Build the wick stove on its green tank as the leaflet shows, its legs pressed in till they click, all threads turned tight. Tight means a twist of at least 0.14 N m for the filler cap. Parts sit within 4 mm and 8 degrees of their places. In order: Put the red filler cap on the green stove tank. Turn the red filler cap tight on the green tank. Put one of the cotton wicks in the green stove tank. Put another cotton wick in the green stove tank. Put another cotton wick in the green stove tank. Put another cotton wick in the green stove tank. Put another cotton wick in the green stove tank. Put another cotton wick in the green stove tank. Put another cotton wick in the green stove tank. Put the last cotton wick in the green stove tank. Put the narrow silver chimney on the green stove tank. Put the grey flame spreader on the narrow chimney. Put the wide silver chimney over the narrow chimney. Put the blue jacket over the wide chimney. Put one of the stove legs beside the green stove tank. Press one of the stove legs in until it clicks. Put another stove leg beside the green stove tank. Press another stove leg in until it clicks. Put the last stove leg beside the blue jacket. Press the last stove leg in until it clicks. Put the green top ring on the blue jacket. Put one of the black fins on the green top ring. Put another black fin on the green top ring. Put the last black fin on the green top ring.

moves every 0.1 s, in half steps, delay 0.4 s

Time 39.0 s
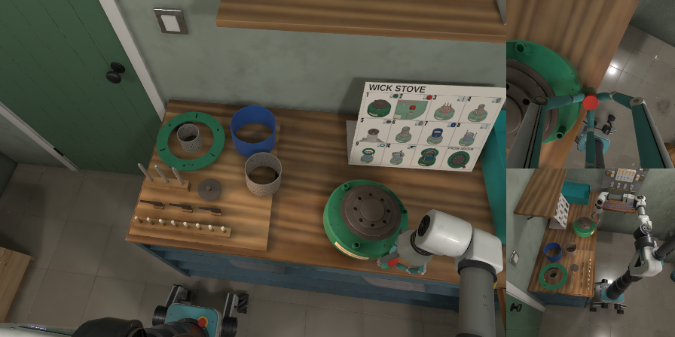C564 R590738294500600500456500410027t500480699i517510700m483510700e559643212

R497496497499654498500
R497494499499654498500e501500506
R497494499499654498500
R497494497500654500500
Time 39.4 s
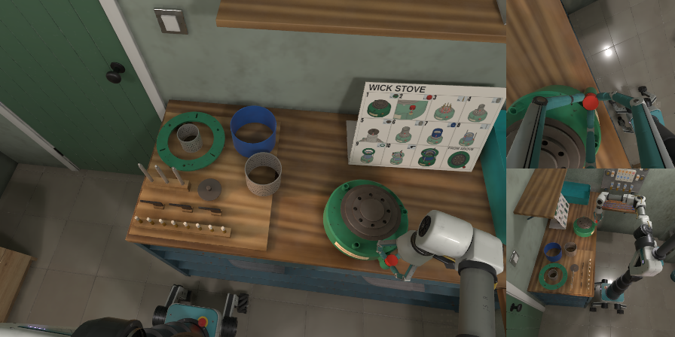C564 R590738294499600500405500469027t500480699i517510700m483510700e559644212

R497496497500654500500
R497494497500654500500m510492496e501502506
R497494497500652500500
R497494497500632500500
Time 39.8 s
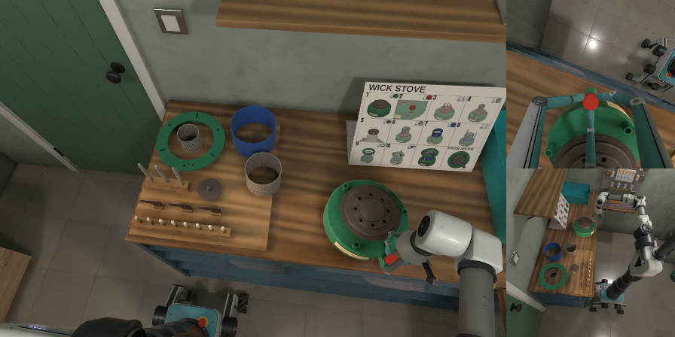C564 R590738294500600500407500538027t500480699i517510700m483510700e559644212

R497494497500608500500
R497494497500570500500
hold
hold
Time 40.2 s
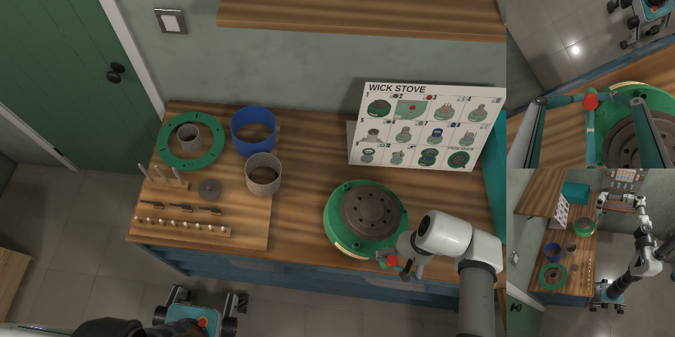C564 R590738294500600500472500596027t500480699i517510700m483510700e559644212

hold
hold
hold
hold
